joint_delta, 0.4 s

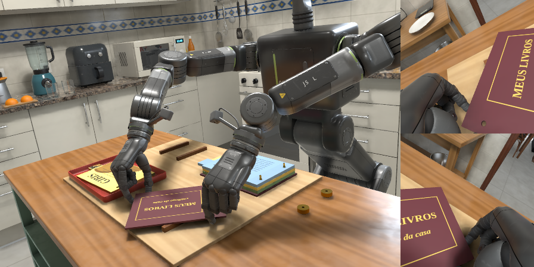R joints 98 15 -110 58 -96 38 -128, 695 -36 28, -1 25 -97, 100 9 1, 21, tips 14 22 124, 14 71 126, 6 44 68, -10 41 61, -21 40 55. L joints 109 35 -123 85 69 -42 73, 636 186 28, 2 -13 -99, -100 -9 -1, 21, tips 14 -21 124, 15 -70 126, 6 -43 69, -10 -41 61, -21 -40 55. Torso joints 238. Base. Camera 1058 671 395, -61 -74 -29, -75 65 -12

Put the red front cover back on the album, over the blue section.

R532505515513518533493485t501506499i501493499m500500500r500500500l501500500 L532506520507541467465485t502494499i501505499m500500500r500500500l500500500 B500500500
